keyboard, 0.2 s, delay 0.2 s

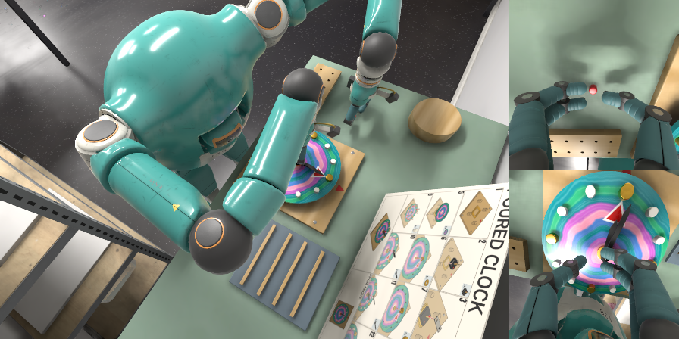R 47 665 359, 1 100 2, -24 2 -97, 20, tips 0 -20 146, 12 17 146, -12 17 146. L 213 727 498, -1 100 0, -54 0 -84, 19, tips 0 19 129, 12 -17 131, -12 -17 130. Base. Camera 1594, -9 90 42, 100 10 0

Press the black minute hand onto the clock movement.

R> q1 z3 index 0 2 1 middle 0 1 1
